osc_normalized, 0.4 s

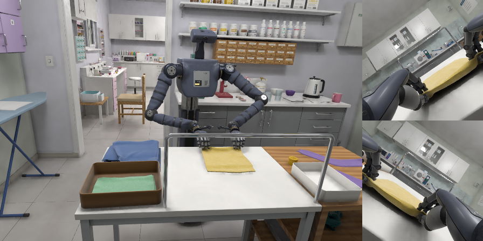R 491 -85 31, 69 1 -73, 73 -6 68, 1, tips 14 39 123, 24 54 126, 4 57 126, -12 56 121, -29 55 110. L 524 92 31, 64 -26 -72, -70 20 -69, 4, tips 15 -35 124, 21 -54 126, 4 -54 126, -12 -56 121, -29 -55 110. Base. Camera 1665 -623 614, -91 28 -31, 28 96 4

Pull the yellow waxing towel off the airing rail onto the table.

[-0.014, 0.001, 0.004, 0.014, 0.072, 0.013, 0.14, -0.004, -0.108, 0.016, -0.005, 0.097, 0.000, 0.002, 0.067, 0.002, 0.002, 0.047, -0.001, 0.017, 0.066, -0.009, -0.013, 0.000, 0.007, 0.009, 0.063, 0.000, 0.16, -0.005, 0.102, 0.006, 0.000, -0.093, 0.000, -0.001, -0.075, 0.000, 0.000, -0.047, -0.002, 0.015, -0.060, -0.009, 0.000, 0.000, 0.000]
